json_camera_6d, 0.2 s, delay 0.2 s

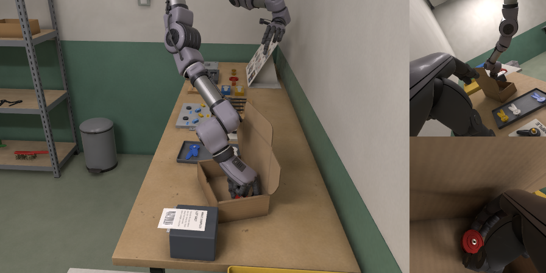R 114 181 1046, -1 89 45, 89 21 -41, 36, tips 15 18 124, 23 71 126, 5 69 125, -12 43 55, -28 40 51. L 258 -378 1476, -33 94 -7, 14 12 98, 96, tips 15 12 123, 26 -105 124, 5 -106 125, -11 -40 66, -27 -38 60. Base. Camera 1468, 0 -90 -44
{"right": {"position": [0.114, 0.181, 1.046], "rotation": [0.461, -0.394, 0.795, 0.887, 0.212, -0.410], "gripper": 0.036, "thumb": [0.015, 0.018, 0.124], "index": [0.023, 0.071, 0.126], "middle": [0.005, 0.069, 0.125], "ring": [-0.012, 0.043, 0.055], "little": [-0.028, 0.040, 0.051]}, "left": {"position": [0.258, -0.378, 1.476], "rotation": [-0.934, -0.311, 0.174, 0.144, 0.118, 0.983], "gripper": 0.096, "thumb": [0.015, 0.012, 0.123], "index": [0.026, -0.105, 0.124], "middle": [0.005, -0.106, 0.125], "ring": [-0.011, -0.040, 0.066], "little": [-0.027, -0.038, 0.060]}, "base": [0.000, 0.000, 0.000]}

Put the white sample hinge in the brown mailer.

{"right": {"position": [0.111, 0.115, 1.017], "rotation": [0.461, -0.394, 0.795, 0.887, 0.211, -0.410], "gripper": 0.052, "thumb": [0.015, 0.012, 0.125], "index": [0.024, 0.080, 0.126], "middle": [0.005, 0.080, 0.125], "ring": [-0.012, 0.040, 0.061], "little": [-0.028, 0.039, 0.055]}, "left": {"position": [0.258, -0.378, 1.476], "rotation": [-0.934, -0.312, 0.174, 0.143, 0.118, 0.983], "gripper": 0.096, "thumb": [0.015, 0.012, 0.123], "index": [0.026, -0.105, 0.124], "middle": [0.005, -0.106, 0.125], "ring": [-0.011, -0.040, 0.066], "little": [-0.027, -0.038, 0.060]}, "base": [0.000, 0.000, 0.000]}
